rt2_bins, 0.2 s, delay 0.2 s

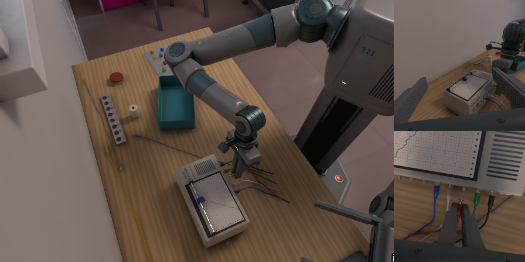R 489 -220 68, 16 7 -99, -50 -86 -14, 10. L 616 31 287, 17 -97 -16, -98 -18 6, 128. Base. Camera 892 -102 948, -44 -32 -84, -57 82 -1

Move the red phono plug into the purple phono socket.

0 128 128 127 128 128 128 255 128 128 128 128 128 128 0 128 128 128
